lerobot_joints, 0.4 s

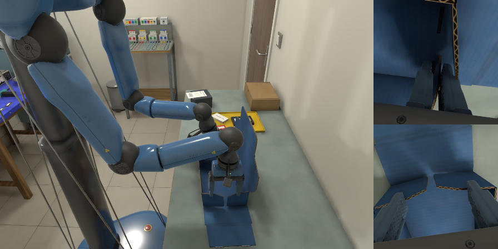R joints -11 13 89 0 -104 -85, 499 -131 83, -3 0 -100, -99 -11 3, 83. L joints -18 -1 97 -7 -78 21, 488 112 46, 33 1 -94, -5 100 -1, 14. Torso joints 816. Base. Camera 440 -715 745, -9 83 -55, 100 9 -3
{"right_j1.pos": -11.2, "right_j2.pos": 13.2, "right_j3.pos": 88.8, "right_j4.pos": 0.2, "right_j5.pos": -104.0, "right_j6.pos": -85.4, "right_grip.pos": 88, "left_j1.pos": -17.6, "left_j2.pos": -0.5, "left_j3.pos": 96.9, "left_j4.pos": -6.6, "left_j5.pos": -78.2, "left_j6.pos": 21.1, "left_grip.pos": 15, "t1.pos": 816.2, "forward.pos": 0.0, "left.pos": 0.0, "turn_left.pos": 0.0}

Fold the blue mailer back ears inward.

{"right_j1.pos": -11.3, "right_j2.pos": 12.9, "right_j3.pos": 87.2, "right_j4.pos": 0.2, "right_j5.pos": -101.1, "right_j6.pos": -85.3, "right_grip.pos": 90, "left_j1.pos": -14.9, "left_j2.pos": 1.2, "left_j3.pos": 105.5, "left_j4.pos": -3.6, "left_j5.pos": -94.5, "left_j6.pos": 18.2, "left_grip.pos": 15, "t1.pos": 815.6, "forward.pos": -0.2, "left.pos": 0.1, "turn_left.pos": 0.0}
